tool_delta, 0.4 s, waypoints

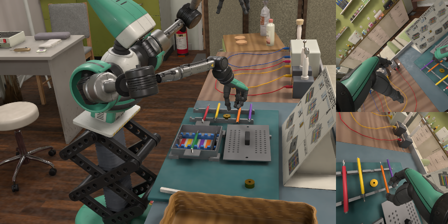R 203 675 1434, -8 100 -5, 84 9 54, 23, tips 15 28 124, 23 66 126, 6 66 125, -10 40 66, -22 38 60. L 238 356 1681, 0 100 0, -93 0 38, 96, tips 15 12 123, 21 -106 124, 4 -106 125, -13 -107 122, -28 -104 102. Base. Camera 765, -3 43 90, 100 8 0

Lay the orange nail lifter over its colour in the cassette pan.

R517538501493503562499t500500500i500500500m500500500r500500500l500500499 L500500500 B500500500
